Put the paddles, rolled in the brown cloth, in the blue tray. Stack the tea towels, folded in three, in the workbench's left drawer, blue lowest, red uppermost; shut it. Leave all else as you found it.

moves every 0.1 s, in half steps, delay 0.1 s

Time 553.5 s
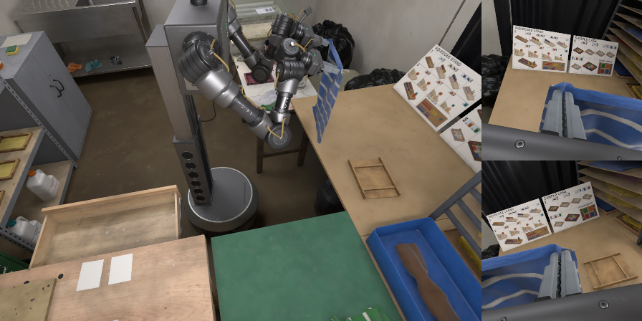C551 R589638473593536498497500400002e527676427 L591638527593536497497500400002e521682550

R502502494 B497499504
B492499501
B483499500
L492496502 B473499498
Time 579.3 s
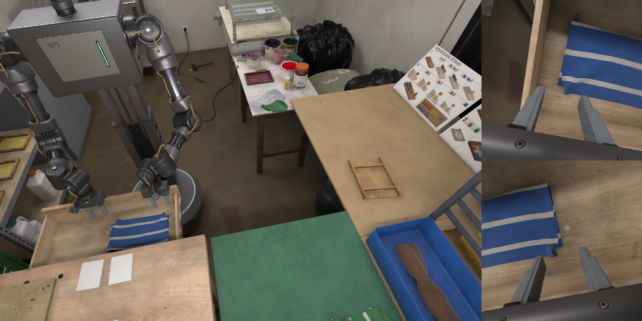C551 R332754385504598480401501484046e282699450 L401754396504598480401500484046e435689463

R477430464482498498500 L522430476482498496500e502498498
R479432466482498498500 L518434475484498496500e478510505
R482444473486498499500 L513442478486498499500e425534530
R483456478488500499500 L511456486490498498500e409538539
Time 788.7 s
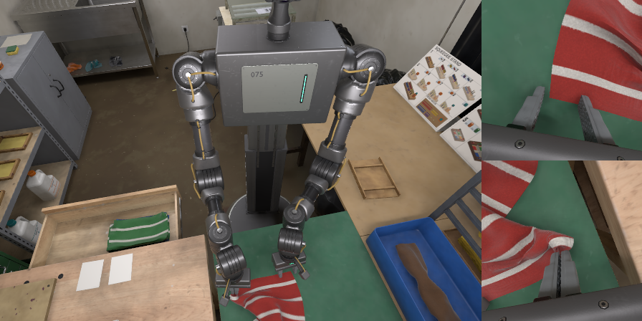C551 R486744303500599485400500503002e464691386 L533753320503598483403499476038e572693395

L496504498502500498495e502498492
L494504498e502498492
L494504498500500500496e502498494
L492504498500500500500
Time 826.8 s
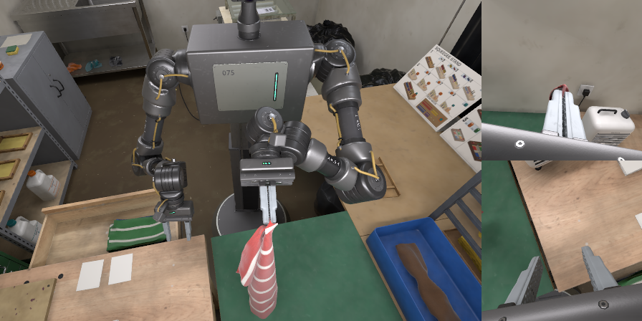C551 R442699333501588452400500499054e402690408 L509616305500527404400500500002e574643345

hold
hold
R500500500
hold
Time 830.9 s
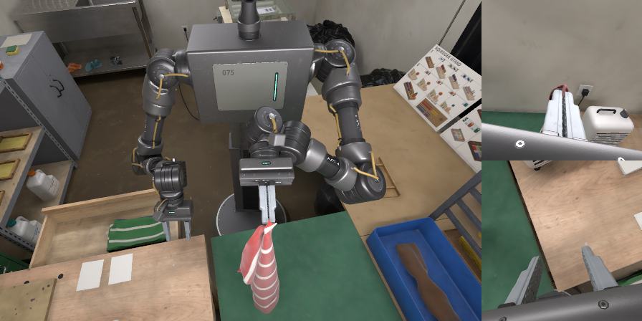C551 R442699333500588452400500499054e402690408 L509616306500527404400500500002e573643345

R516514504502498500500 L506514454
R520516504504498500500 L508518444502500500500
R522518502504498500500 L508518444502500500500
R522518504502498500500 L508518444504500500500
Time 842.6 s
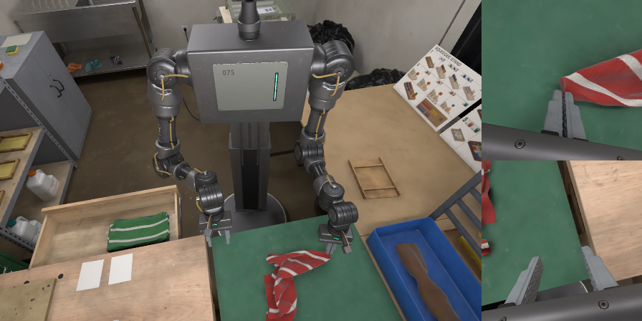C551 R472726339504594466401500488054e421697411 L575746336496597478401500515002e563701424

L544504486502502498500
L546506486
L544506486502502500500
L538506486
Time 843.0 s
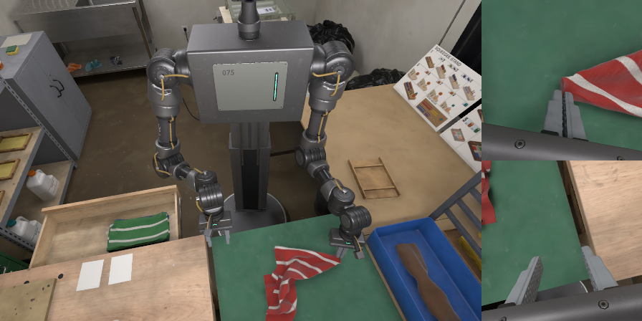C551 R472726339504594466401500488054e421697411 L585747333496598479401500517002e563700418

L524502490
L508500498
hold
hold
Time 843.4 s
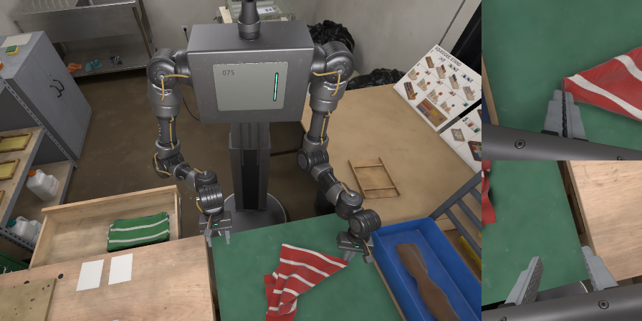C551 R472726339504594466401500488054e421697411 L590748331496598480401500517002e565700414

L500500500
hold
hold
L500502500
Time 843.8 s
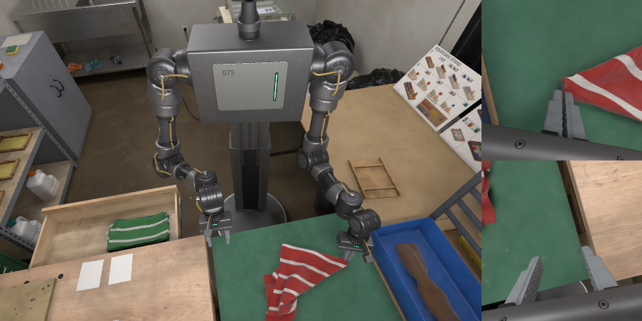C551 R472726339504594466401500488054e421697411 L590748331496598480401500517002e565700415

hold
hold
hold
L504494482500510500500
L508490462500518500500
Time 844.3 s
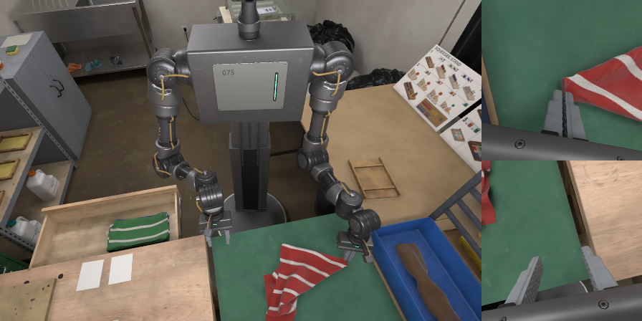C551 R472726339504594466401500488054e421697411 L590748331496598480402500518002e565699413

L510488454500520500500
L510488454500520500500
L508488456500518500500
L508488456500518500500
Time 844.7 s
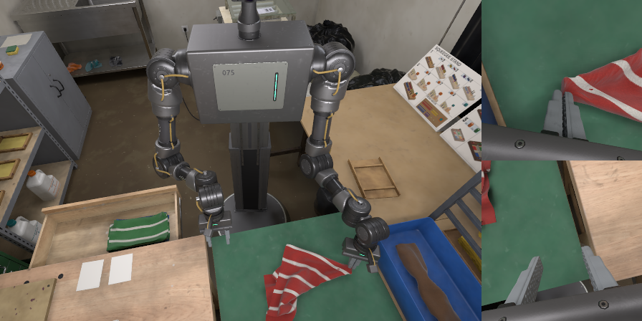C551 R472726339504594466401500488054e421697411 L592746322494598481405500531002e567697405

L508488456500520500500
L508488456500520500500
L504492456500518500500
L500498456498516500500
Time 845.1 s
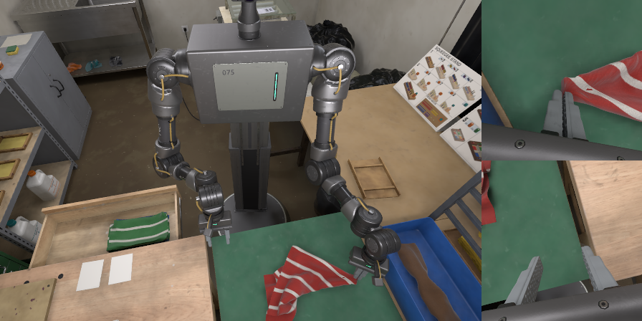C551 R472726339504594466401500488054e421697411 L594743311491598483411500546002e571692392

L498502460498516498500
L498502460500516498500
L498500458500516500500
L500500458498516502500
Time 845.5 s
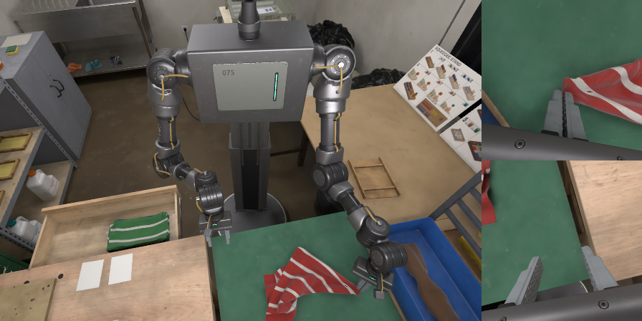C551 R472726339504594466401500488054e421697411 L594744302489598484418500557002e575687383

L498502460500516500500
L498500458500516500500
L498500458498516500500
L498500460498514500500
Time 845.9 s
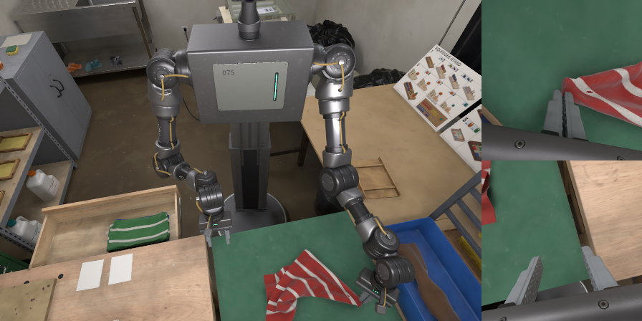C551 R472726339504594466401500488054e421697411 L593744293487598485425500566002e579680374

L500500476500508500500
hold
hold
hold
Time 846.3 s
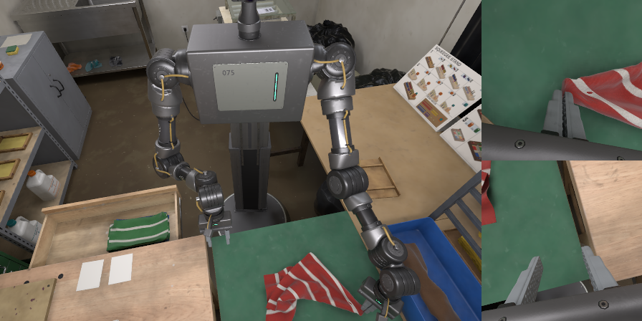C551 R472726339504594466401500488054e421697411 L593744289486598486429500570002e581676370

hold
hold
hold
L496500498 B500500501
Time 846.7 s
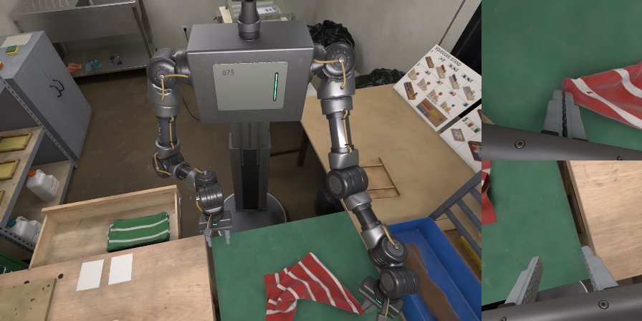C551 R472726339504594466401500488054e421697411 L593744289486598486428500570002e581677370

R502500500 L494500498500502500500 B500500504
R506500500500498500500 L492498496 B500500508
R512500498 L490498494500502500500 B500500512
R514500496500496500500 L484500490500504500500 B500500515
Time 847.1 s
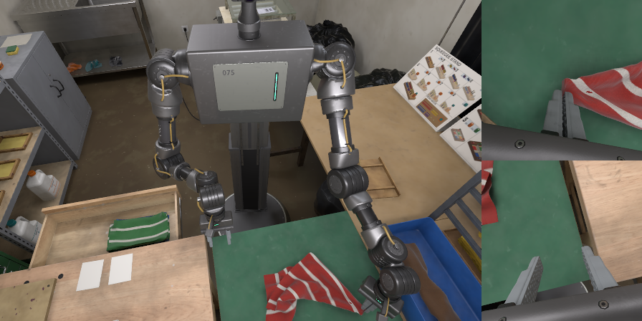C551 R474726339505594466401500486054e422697410 L594744289486598486428500570002e582676370

R514500496 L478502488500504500500 B500500518
R510500498500498500500 L472500485500504500500 B500500520
R508498498500498500500 L469498482500506500500 B500500521
R506500500 L463498480500508500500 B500500521
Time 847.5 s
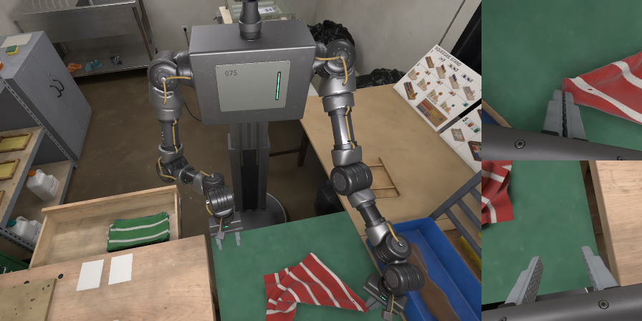C551 R483726336508594466402500478054e427697403 L598744292486598486426500568002e585673372

L462500479498508500500 B500500520
L460500476498506500500 B500500519
R496500502 L460500477500506500500 B500500516
R492500501 L463498477500508500500 B500500513
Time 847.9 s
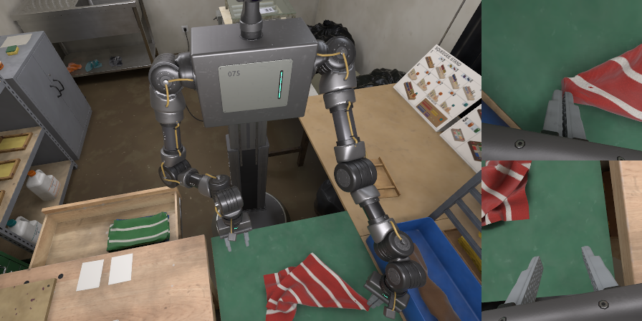C551 R490726336509594467404500472054e429697400 L599744292487598485426500567002e587670373

R490500501500502500500 L466498481500506500500 B500500509
R488498500500504500500 L474498486500504500500 B500500505
R486498502500504500500 L477500488500504500500
R488500502 L481500489500504500500
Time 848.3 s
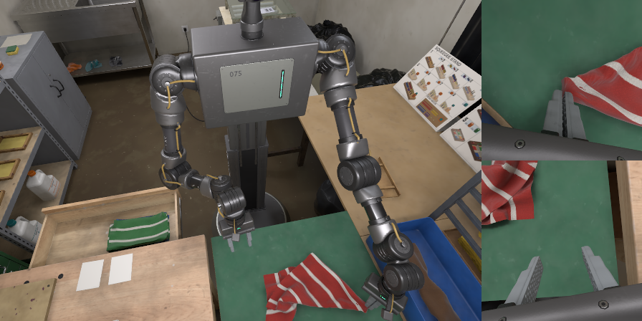C551 R492726335510594467404500471054e430697398 L597744291486598485427500568002e587665370

R490502502500502500500 L487500492
R494500501 L493498495500502500500
hold
hold
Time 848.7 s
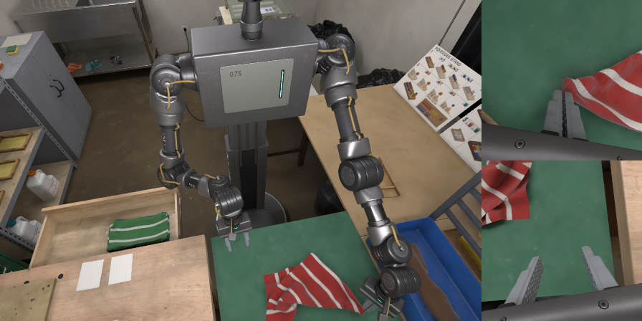C551 R489726336510594467404500472054e428697399 L594744289486598486428500570002e587662368

hold
hold
Le486504500
Le478502497
Le479496493
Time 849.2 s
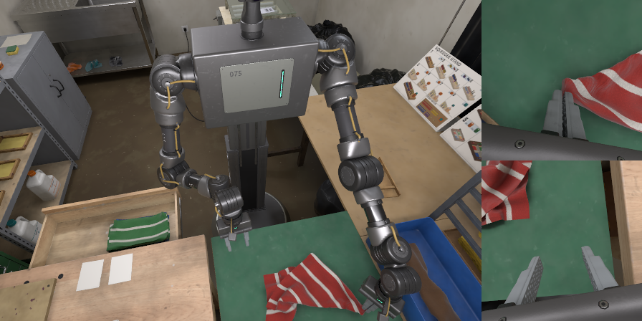C551 R490726336509594467404500472054e428697399 L594744289485598486429500570002e584662367

Le481488489
Le486482484
L497492504498498500500e475498494
L490478515496496501500e446536520
